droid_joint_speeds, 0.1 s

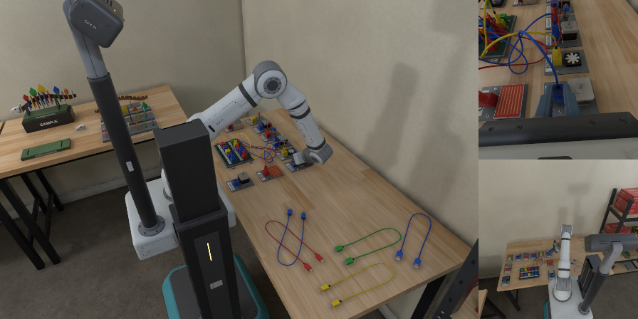R joints 104 50 104 60 61 28, 105 -512 58, 79 -1 -62, 0 -100 1, 16. Torso joints 497. Base. Camera -868 101 910, 76 -27 -60, -38 -92 -7

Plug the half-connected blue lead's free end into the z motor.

[0.00, -0.03, 0.02, -0.01, 0.00, 0.02, 0.72, 0.001, 0.000, 0.000, 0.00]
